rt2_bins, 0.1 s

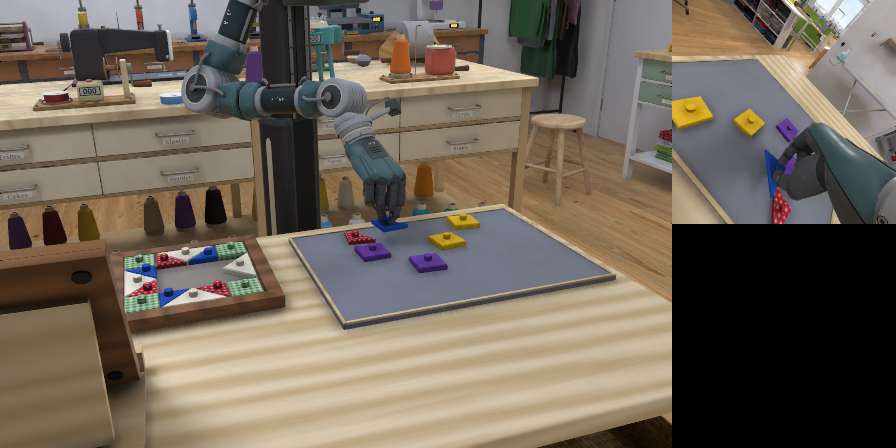R 402 -264 59, 2 1 -100, 96 -27 1, 0, tips 15 36 124, 16 58 125, 7 44 66, -10 40 58, -21 40 53. Base. Camera 1031 -1111 458, -62 70 -36, 76 66 -2

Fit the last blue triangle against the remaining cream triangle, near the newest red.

0 129 107 130 128 128 127 255 128 128 128 128 128 128 128 128 128 128 128 128 128 128 128 128 128 128
